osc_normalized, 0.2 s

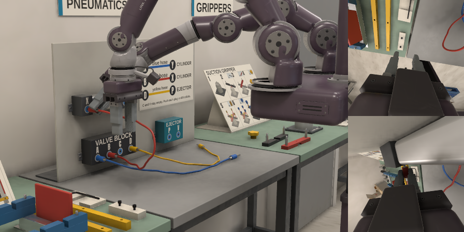R 611 210 226, 29 67 -68, -6 -70 -71, 14. L 386 367 216, 0 0 -100, -7 -100 0, 39. Base. Camera -421 1400 488, 53 -83 -18, -84 -54 0

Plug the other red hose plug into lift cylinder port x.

[0.040, 0.001, 0.005, 0.000, -0.004, 0.000, 1.00, -0.010, 0.002, 0.003, -0.001, -0.004, 0.000, 0.16, -0.002, 0.000, 0.001]
